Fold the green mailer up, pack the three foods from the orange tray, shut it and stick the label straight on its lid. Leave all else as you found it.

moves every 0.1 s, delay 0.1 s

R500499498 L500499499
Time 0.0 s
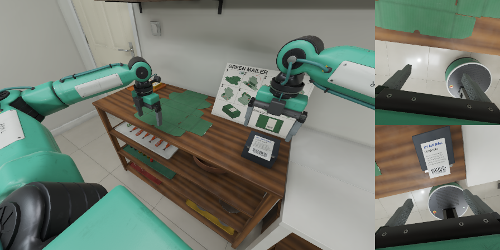C539 R566578337500600499582500442110e626535267 L463598380500600500581500442110e383558336 E536539

R500496498 L500496499
R500489499e499492501 L500489498e501490501
R500482499e499484501 L500481498e501482501
R500478498e499480501 L501477498e501478501
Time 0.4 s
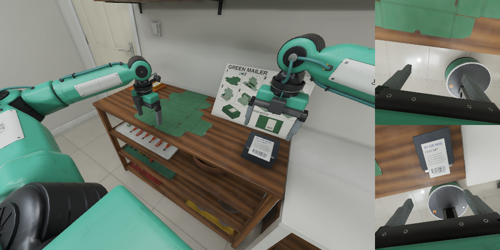C539 R566577337500600499582500442110e626534267 L463597380500600500581500442110e383558336 E536539

R500482498e500483501 L500482498e501481501
R500489499e500489502 L500489499e502486500
L500496499
hold
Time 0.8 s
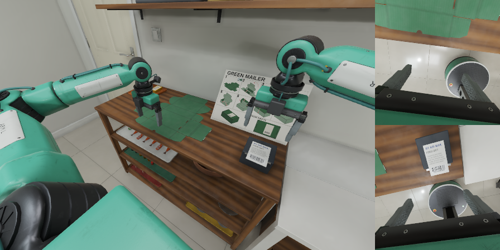C538 R565578337500600499582500442110e626535267 L463598380500600500581500442110e383558336 E536539

hold
hold
hold
hold
R498499498500500502500
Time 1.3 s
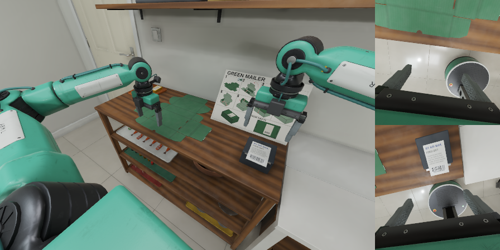C539 R565578337500600499582500442110e626535267 L463598380500600500581500442110e383558336 E536539

R495499498501501505500e501501499
R491500497501502507500e503501497
R487499496501503510500e504502497
R482497495500505514500e505502496
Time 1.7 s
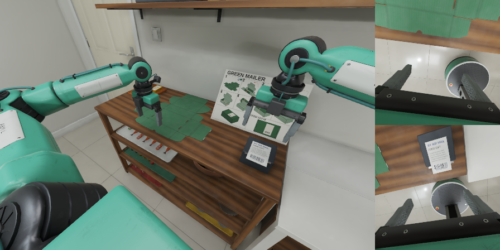C539 R563578337494600500581505441110e627535266 L463598380500600500581500442110e383558336 E536539

R479495495500506517500e507502494
R476493495500507519500e508503493
R473489494499509522500e509504492
R471484495498511525500e510504490
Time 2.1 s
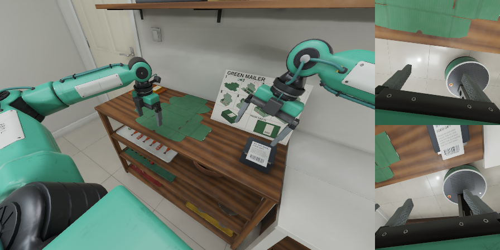C539 R553576335467595501570525433110e631536263 L463598380500600500581500442110e383558336 E536539

R471478495498512527500e511504489
R472472496496515530500e512506488
R474465498494517532500e513505486
R478459501492519534500e513505485
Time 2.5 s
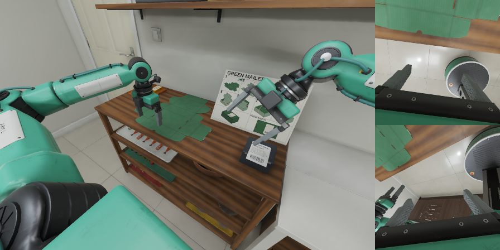C539 R541566334433574507540544420110e637537257 L463598380500600500581500442110e383558336 E536539

R485454505490521535500e514506483
R493451509488523537500e514508483
R503448513485525538500e514508482
R515450517483526538500e514509481
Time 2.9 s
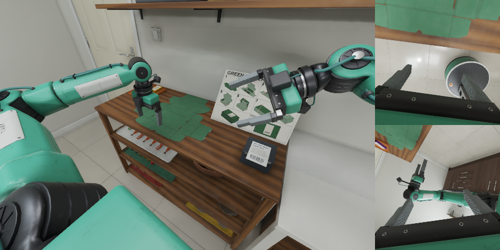C539 R535549337411540521497540409110e641538251 L463598380500600500581500442110e383558336 E536539

R527454520480527539500e514508479
R539461523478528540500e514509478
R549471525476529539500e513509478
R557484524474529538500e512508478
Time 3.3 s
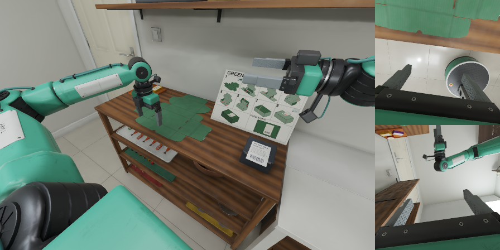C539 R548529347417497556444489418110e648541239 L463598381500600500581500442110e383558336 E536539

R563497520473530537500
R569511515471530537500
R570525508470530535500e510509477
R567538500469529533500e509508477
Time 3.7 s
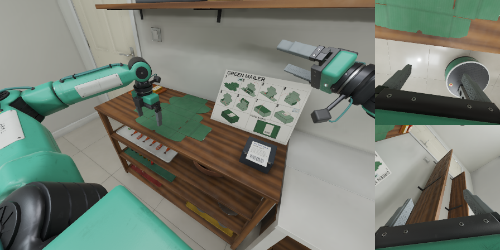C538 R575530356454493588440429463110e653544229 L463598381500600500581500442110e383558336 E536539

R562549490468529531500e508507477
R556557479467528529500e507506477
R548561468467527526500e506505478
R540562459468525524500e505505478
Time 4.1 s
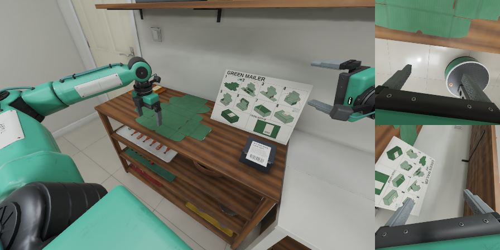C538 R600552351490527596476406524110e657547218 L463598381500600500581500442110e383558336 E536539

R532562451467524521500e505505478
R524558444467522519500e504504479
R516552439468521516500e503504482
R510545437470519514500
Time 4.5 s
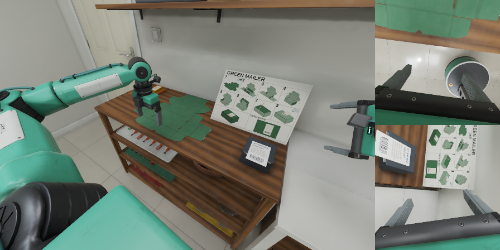C538 R613578330506568573518427566110e659549209 L463598381500600500581500442110e383558336 E536539

R505538437471516512500
R502531439473513510500
R499524442475511508500
R497518447477510506500e501504491
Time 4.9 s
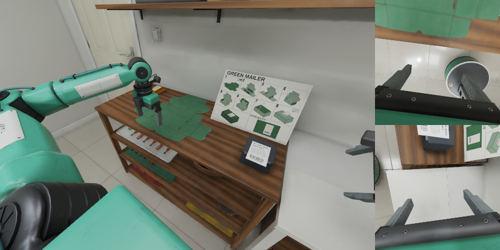C538 R615592307506590542542459581110e659550203 L463598381500600500581500442110e383558337 E536539

R497512452480508505500e501506491
R497508459483506504500
R497505466486504503500
R497503473489503502500
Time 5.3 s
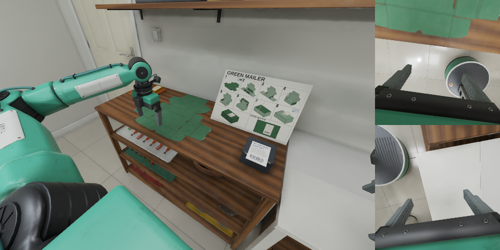C538 R615598286502599513555488583110e659552198 L463598381500600500581500442110e383558337 E536539

R498502480492502502500
R499501488495502501500
hold
hold
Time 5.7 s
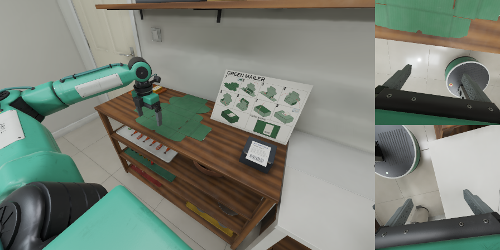C538 R614599277500600500558500581110e659552196 L463598381500600500581500442110e383558337 E536539

hold
R500499499
hold
R500498498
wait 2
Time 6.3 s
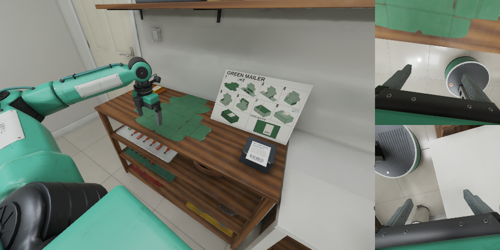C538 R614599277500600500558500581110e659552196 L463598381500600500581500442110e383558337 E536539

hold
B500501500
B501505500
B502512500
B503520501
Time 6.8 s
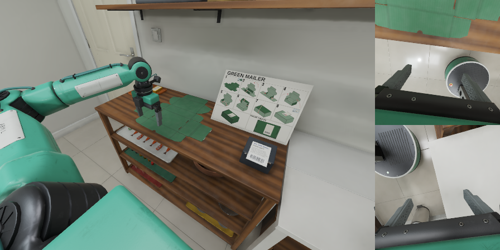C538 R614599277500600500558500581110e659552196 L463597381500600500581500442110e382558337 E536539

B505528501
B506535502
R498499500 B507541502
B508548502
